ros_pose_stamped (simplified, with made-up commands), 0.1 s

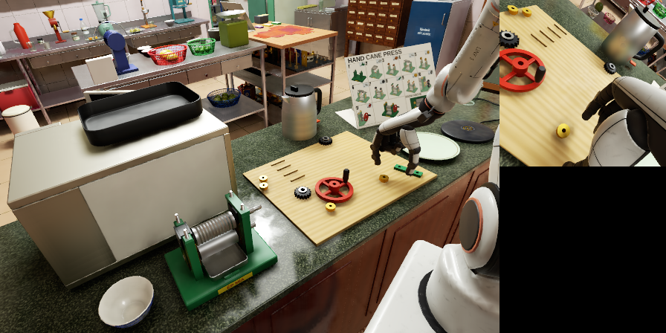R 340 -434 67, -13 6 -99, 97 -21 -14, 54, tips 21 16 177, 21 120 178, 9 62 106, -14 57 94, -30 56 85. Base. Camera 124 412 626, 58 -59 -56, -75 -66 -9
pose: {position: {x: 0.3404, y: -0.4342, z: 0.0671}, orientation: {x: -0.777, y: -0.625, z: 0.030, w: 0.063}}
gripper: {position: 0.0537}
thumb: {thumb_x: 0.0213, thumb_y: 0.0161, thumb_z: 0.1769}
index: {index_x: 0.0215, index_y: 0.1205, index_z: 0.1782}
middle: {middle_x: 0.0088, middle_y: 0.0618, middle_z: 0.1059}
ring: {ring_x: -0.0141, ring_y: 0.0572, ring_z: 0.0939}
little: {little_x: -0.0301, little_y: 0.0556, little_z: 0.0848}
base: {forward: 0.0000, left: 0.0000, turn_left: 0.000}

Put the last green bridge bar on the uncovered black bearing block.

pose: {position: {x: 0.3351, y: -0.4453, z: 0.0635}, orientation: {x: -0.840, y: -0.535, z: 0.047, w: 0.077}}
gripper: {position: 0.0406}
thumb: {thumb_x: 0.0213, thumb_y: 0.0251, thumb_z: 0.1679}
index: {index_x: 0.0215, index_y: 0.1095, index_z: 0.1712}
middle: {middle_x: 0.0087, middle_y: 0.0613, middle_z: 0.1063}
ring: {ring_x: -0.0142, ring_y: 0.0566, ring_z: 0.0941}
little: {little_x: -0.0297, little_y: 0.0556, little_z: 0.0846}
base: {forward: 0.0000, left: -0.0001, turn_left: 0.000}
